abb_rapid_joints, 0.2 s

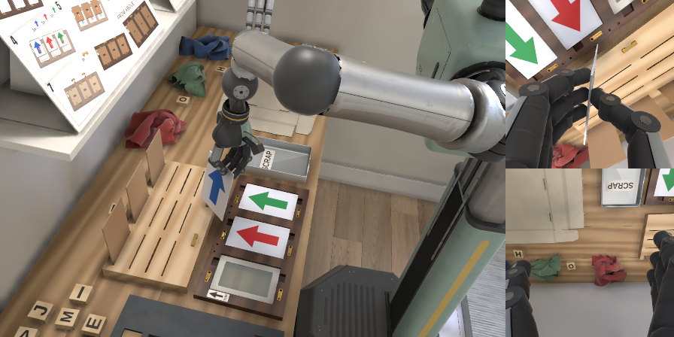R joints 142 36 -134 100 -75 37 52, 530 -280 408, 0 0 -100, 0 100 0, 126, tips 0 -75 145, 23 74 147, 0 74 147, -23 74 147. L joints 108 22 -117 100 -70 8 33, 540 120 210, 7 6 -100, 69 72 9, 0, tips 0 8 144, 23 -7 146, 0 -7 146, -23 -7 146. Torso joints 790. Base. Camera 414 912 963, 6 -73 -68, -99 -15 8
T_ROB_R: MoveAbsJ [141.9,36.4,-133.9,99.9,-75.5,37.3,52.4], vmax, fine, tool0;
T_ROB_R: g_MoveTo 126.1;
T_ROB_R: Set_thumb [0.0,-75.3,145.1];
T_ROB_R: Set_index [23.0,73.6,146.7];
T_ROB_R: Set_middle [0.0,73.6,146.7];
T_ROB_R: Set_ring [-23.0,73.6,146.7];
T_ROB_L: MoveAbsJ [108.2,22.0,-116.5,100.2,-70.3,8.4,32.8], vmax, fine, tool0;
T_ROB_L: g_MoveTo 0.0;
T_ROB_L: Set_thumb [0.0,7.8,144.1];
T_ROB_L: Set_index [23.0,-6.6,146.0];
T_ROB_L: Set_middle [0.0,-6.8,146.5];
T_ROB_L: Set_ring [-23.0,-7.3,145.8];
Set_torso [790.1];
Set_base [0.0,0.0,0.0];

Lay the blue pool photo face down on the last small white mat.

T_ROB_R: MoveAbsJ [141.9,36.4,-133.9,99.8,-75.5,37.4,52.3], vmax, fine, tool0;
T_ROB_L: MoveAbsJ [110.2,27.1,-118.6,107.2,-72.2,8.1,58.5], vmax, fine, tool0;
T_ROB_L: Set_thumb [0.0,-5.3,137.5];
T_ROB_L: Set_index [23.0,-0.4,143.1];
T_ROB_L: Set_middle [0.0,0.6,143.2];
T_ROB_L: Set_ring [-23.0,-0.7,142.8];
Set_base [-0.1,-0.1,0.0];
